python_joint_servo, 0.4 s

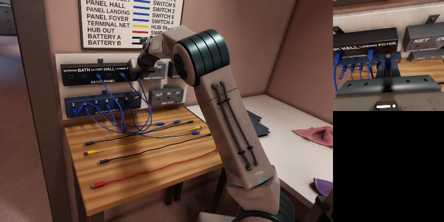R joints 24 32 -45 81 41 33 -25, 478 -566 252, 40 -59 -71, -83 -56 -1, 14. Torso joints 404. Base. Camera 301 334 555, 2 -89 -45, -99 -8 11
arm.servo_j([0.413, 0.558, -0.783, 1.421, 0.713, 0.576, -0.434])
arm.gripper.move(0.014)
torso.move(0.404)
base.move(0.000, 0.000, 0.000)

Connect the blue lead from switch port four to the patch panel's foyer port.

arm.servo_j([0.434, 0.571, -0.776, 1.381, 0.716, 0.602, -0.437])
arm.gripper.move(0.000)
